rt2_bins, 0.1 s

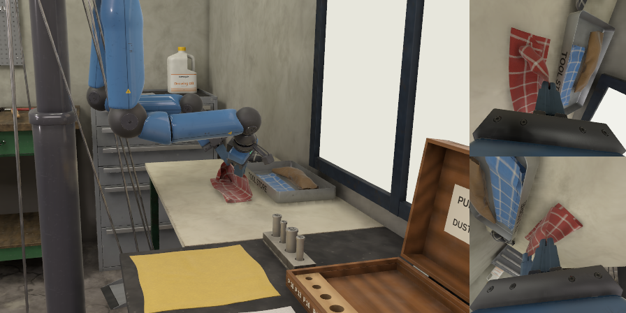R 409 -77 893, 9 60 -79, -66 -56 -50, 2. L 415 74 891, 55 -4 -84, 84 -6 55, 2. Base. Camera -31 -1522 1289, 27 93 -23, 96 -28 1

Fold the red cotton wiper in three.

0 128 128 128 128 128 128 255 128 129 128 128 129 128 240 128 128 128
